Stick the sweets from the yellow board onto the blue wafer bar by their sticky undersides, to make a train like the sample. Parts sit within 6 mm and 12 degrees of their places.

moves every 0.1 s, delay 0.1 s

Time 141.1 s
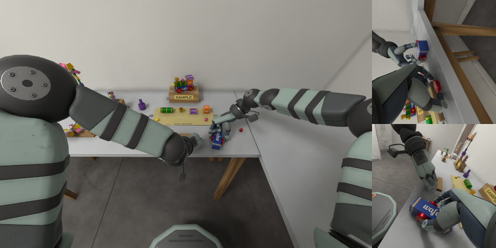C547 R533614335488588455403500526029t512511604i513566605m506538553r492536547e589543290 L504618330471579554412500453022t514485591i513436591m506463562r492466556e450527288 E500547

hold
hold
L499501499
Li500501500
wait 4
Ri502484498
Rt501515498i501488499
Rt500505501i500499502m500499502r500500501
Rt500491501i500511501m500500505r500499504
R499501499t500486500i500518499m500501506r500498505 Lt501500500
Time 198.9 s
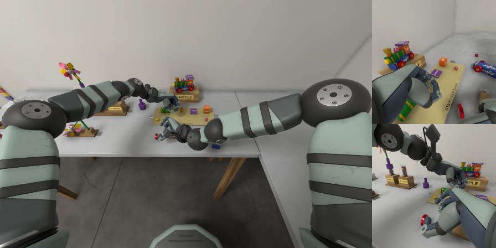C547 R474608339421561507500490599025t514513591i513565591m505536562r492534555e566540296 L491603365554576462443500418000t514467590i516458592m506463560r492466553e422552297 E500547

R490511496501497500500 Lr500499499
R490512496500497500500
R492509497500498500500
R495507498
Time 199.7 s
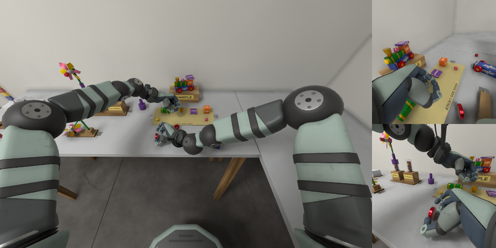C547 R469615337421561503496489599025t514513591i513565591m505536562r492534555e562545300 L491603365554576462443500418000t515467590i516458592m506463558r492465551e422552297 E500547

R501504499
R501502499 Li500502499
Lt500499499
R500500499
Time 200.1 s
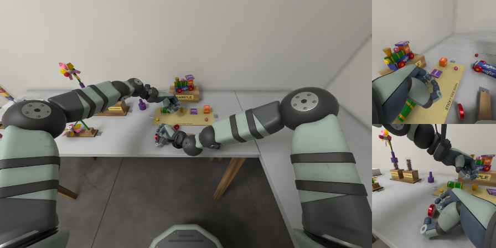C547 R469617337421561503496489599025t514513591i513565591m505536562r492534555e562546300 L491603365554575462443500418000t515467590i516458592m506463558r492465551e422552297 E500547

hold
Rt500501500i500498500 Li500501499
Rt500504500i500495500 Lt500503501i500495500m499500501r500501501
Lt499512502i498484501m499500502r500501503
Ri501495500 Lt499518500i497478500m500499503r500501504
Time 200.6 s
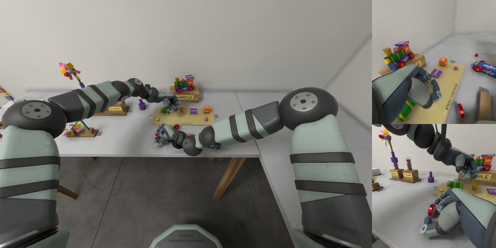C547 R469617337421561503496489599023t514514591i513563591m505536562r492534555e562547300 L491603365554575462443500418000t514468590i516457591m506463558r492465551e422552297 E500547

Rt500502500i501495500 Lt499516500i497482500m500500502
Rt500502500i500495500 Li499490499m500500503
Rt500503500i500495500 Lt500504499
Rt501504500i501495500
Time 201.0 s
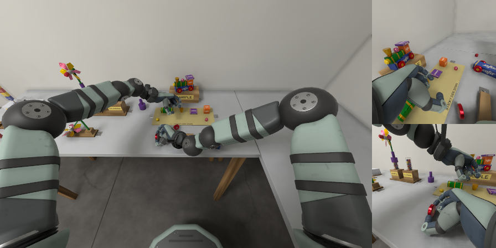C547 R469617337421561503496489599016t514518591i514557591m505536562r492534555e562547300 L491603365554575462443500418024t513486591i513435592m505463561r492466555e422552297 E500547

Rt500501499i500498499 Li500501500
Rt500504498i501495497m500500498r500500498 Li500501500
Rt500508497i501493496m500500497
Rr500500497
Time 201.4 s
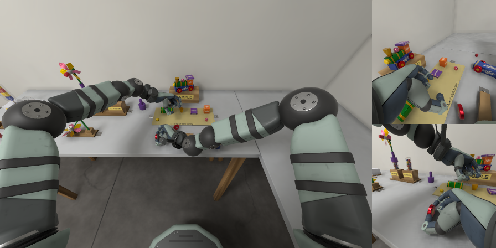C547 R469617337421561503496489599014t514519590i515555591m505536562r492534555e562546300 L491603365554575462443500418025t513487590i513435591m505463563r492466555e422552297 E500547

R501498499t501509497i502490496m500500497
R502496499r500500498
R504492499t500505498i501493498m500500497r500500498
R506488499t499503499i500495499r500500498 L500501496501504499500
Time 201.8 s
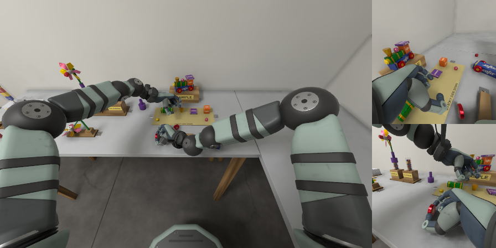C547 R469616337421561503496489599013t515521591i515555592m505537558r492534552e562546300 L491603365554575462443500418025t513487590i513435591m505463563r492466555e422552297 E500547

R508484499i501495498m500500497r500500498 L499502492501508499500
R513477498500501500500i501494498r500501498 L498504489502512498500
R518469497500502500500m500501498 L498504488503514497500
R524463495500503500500 L498505486503516497500
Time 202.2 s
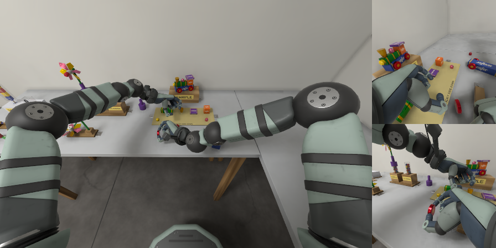C547 R473610337421561504496489599013t514521591i515556592m506537555r492534549e566541297 L490605363551575458434502425025t513487590i513435591m505463563r492466555e422554298 E500547

R530461494500503500500t500503498r500501499 L499504486503516497500
R538466492500505500500i501494497 L500504488502514497500
R544474491500507499500m500500499r500501499e538487470 L500503490502511498500
R547483490500507499500i501493497e540495471 L500503492501508499500
